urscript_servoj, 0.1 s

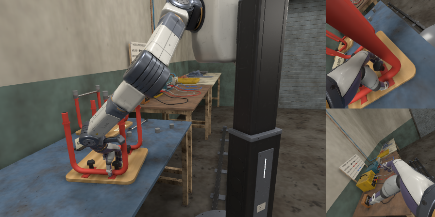R joints 14 23 -10 135 -9 -69 106, 570 -232 1260, 85 46 -25, 49 -86 11, 96, tips 15 -12 123, 21 106 124, 4 106 125, -13 107 122, -28 104 102. L joints -49 35 24 81 104 -49 -102, 148 497 760, 0 0 -100, -79 62 0, 55, tips 15 -9 125, 24 -81 126, 6 -78 126, -10 -40 66, -21 -39 59. Torso joints 851. Base. Camera -620 613 1201, 88 -40 -25, -43 -90 -4
servoj([0.2416, 0.4052, -0.1707, 2.3632, -0.1653, -1.2057, 1.8544]) # right
rq_move(0) # right
set_thumb([0.015, -0.012, 0.123]) # right
set_index([0.021, 0.106, 0.124]) # right
set_middle([0.004, 0.106, 0.125]) # right
set_ring([-0.013, 0.107, 0.122]) # right
set_little([-0.028, 0.104, 0.102]) # right
servoj([-0.8601, 0.6184, 0.4225, 1.4152, 1.8174, -0.8631, -1.7728]) # left
rq_move(109) # left
set_thumb([0.015, -0.009, 0.125]) # left
set_index([0.024, -0.081, 0.126]) # left
set_middle([0.006, -0.078, 0.126]) # left
set_ring([-0.010, -0.040, 0.066]) # left
set_little([-0.021, -0.039, 0.059]) # left
set_torso([0.851])
set_base([0.000, 0.000, 0.0000])

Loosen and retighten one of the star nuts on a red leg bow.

servoj([-0.8605, 0.6181, 0.4229, 1.4145, 1.8175, -0.8636, -1.7738]) # left
rq_move(118) # left
set_thumb([0.015, -0.015, 0.124]) # left
set_index([0.023, -0.078, 0.125]) # left
set_middle([0.006, -0.075, 0.125]) # left
set_ring([-0.010, -0.041, 0.065]) # left
set_base([0.000, 0.000, 0.0001])
